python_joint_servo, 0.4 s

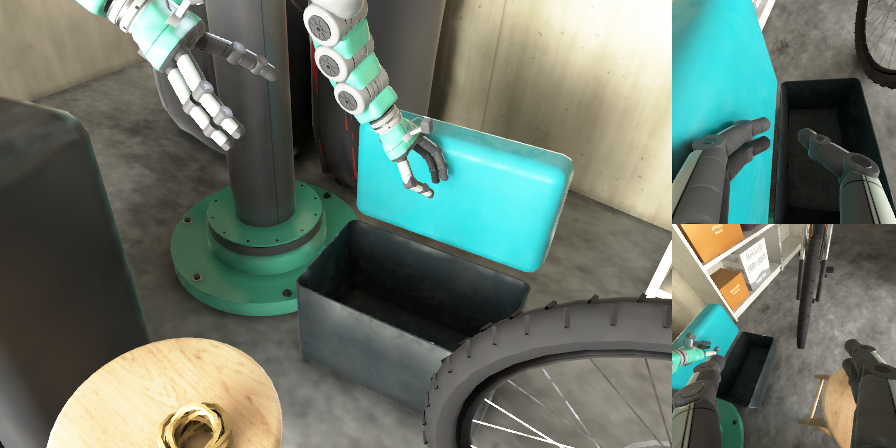R joints 52 13 26 35 34 5 -55, 484 -401 788, 66 40 -64, 49 -87 -4, 126, tips 0 -75 146, 12 74 147, -12 74 147. L joints -48 29 3 29 48 -18 100, 496 32 445, 60 25 -76, 20 -97 -17, 30, tips 0 24 146, 12 -23 147, -12 -23 146. Camera 988 -799 1114, -52 57 -63, 74 67 0
right.servo_j([0.904, 0.228, 0.449, 0.610, 0.596, 0.080, -0.960])
right.gripper.move(0.126)
right.move_thumb(0.000, -0.075, 0.146)
right.move_index(0.012, 0.074, 0.147)
right.move_middle(-0.012, 0.074, 0.147)
left.servo_j([-0.843, 0.509, 0.048, 0.499, 0.845, -0.308, 1.749])
left.gripper.move(0.030)
left.move_thumb(0.000, 0.024, 0.146)
left.move_index(0.012, -0.023, 0.147)
left.move_middle(-0.012, -0.023, 0.146)

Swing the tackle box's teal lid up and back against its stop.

left.servo_j([-0.780, 0.496, 0.054, 0.536, 0.752, -0.343, 1.809])
left.move_index(0.012, -0.022, 0.147)
left.move_middle(-0.012, -0.023, 0.147)
